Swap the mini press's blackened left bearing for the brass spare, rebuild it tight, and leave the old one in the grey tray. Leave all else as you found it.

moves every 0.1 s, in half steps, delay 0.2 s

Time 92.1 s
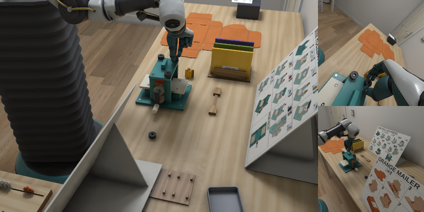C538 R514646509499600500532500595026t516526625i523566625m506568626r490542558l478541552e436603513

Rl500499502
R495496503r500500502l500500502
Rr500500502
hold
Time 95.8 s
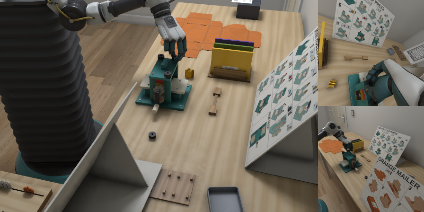C538 R514646510500600501570501428014t517532624i524560624m507562625r491540559l479540553e421624539

R498500501499384498500
R498500499501384498500t497518494r499501499l500501499
R498500499500386500500
R498500499500388500500
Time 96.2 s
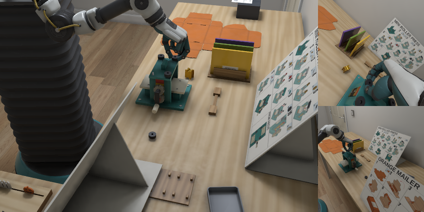C538 R513646510500600500600500504014t517532624i523560625m507562625r491541557l479541551e417623521

R498500499501392498500i499493498r500502499
R500500500502400499500
R500500500502408499500t497517495i499494498m499491497
R499496502501432498500t498508498i499497499m500496499r500499500
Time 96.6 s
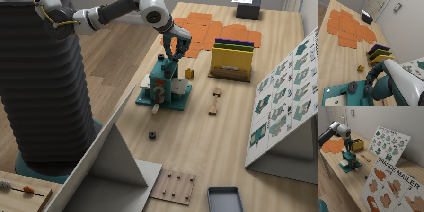C538 R513646510499600499573501568014t516532624i523560625m507562625r490542556l478542551e424615513

R499494502501466498500t500499500i500501500m500501500
R499494502499514498500t500497500i500503500m500502500
R499494502499558498500t500496500i500504500m500504500
R498496501498582499500t499494500i500507500m500507500r500499503l500500502
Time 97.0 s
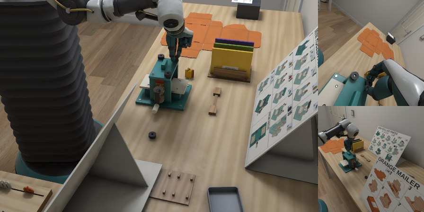C538 R513646509499600500535500594017t517530624i524562625m507563626r490542556l478542551e433605513

R497496503500596500500t499495500i500507500m500505500r500499504l500499503
R496496505501602498500t499498500r500498508l501498506
R498498506501608498500i500501500r500499506l500499503
R499498504500610500500
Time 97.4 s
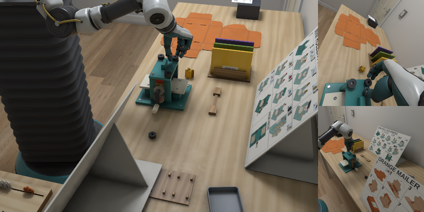C538 R514645509499600500578501563029t516525624i524568625m507569626r490541558l478541552e423616513

R499498504498612501500r500500502l500500502
R499496502498612501500r500500502l500500502
R499496502498612501500
R499498504498612501500l500500502
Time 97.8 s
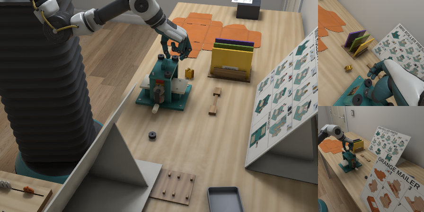C538 R513645509500600501599500486030t516525624i524569625m507570626r490540564l478540556e416625527

R499498504498612501500
R499496504498612501500t499505500i500496500m499494499l501499502
R499496504498612501500
R497496503499608502500t500505500i500496500m500494500
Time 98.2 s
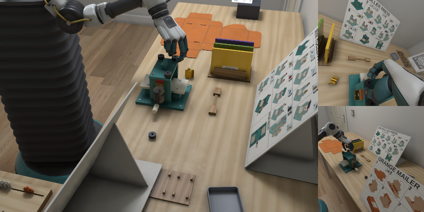C538 R514646509501600501556501417030t516525624i524569625m507570626r490540566l478540559e424622543

R498494501499594502500t500504500i500496500m500496500
R498494501499580502500t500501500i500496500m500495500
R498496501499568502500t500499500i500496500m500499500
R495498503499544502500i500496500
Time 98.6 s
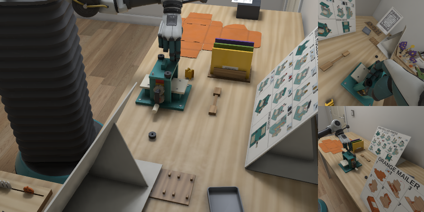C538 R514646510501600500474501403019t514529625i524564625m506563626r490540566l479539560e442603546

R494500505499512502500i500496500m500500499
R494502505502474501500i500495500
R494502505502446499500t501505499i499499500m499497499
R494500505500432500500t501512497i499496498m499493498r500500498l500500498
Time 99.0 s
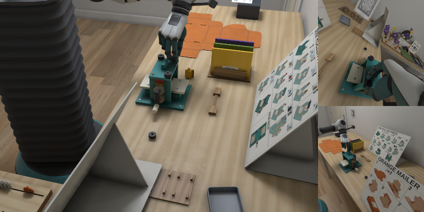C538 R514646509500600500453499412018t514528625i524560626m507563626r490540566l479539560e445599546

R496498505500416500500t501519495i498492497m499491497r500500497
R497498503500398500500t500519494i498490496m500491497l501500497
R495498503500390500500i498489496m500491496r500500497
R495498503498388499500r500500497l501501497
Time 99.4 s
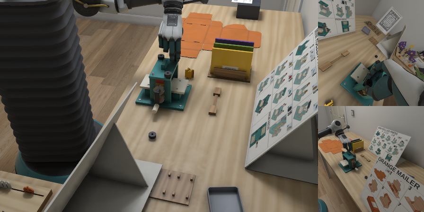C538 R514646509500600500497500400015t516531624i524560626m506561625r490540564l479539558e436611547

R496498501498386499500t499517494r500500497
R496498501501386498500r500500497l500500498
R496498501501386498500i498490497r500500497l500500498
R496498501501386498500
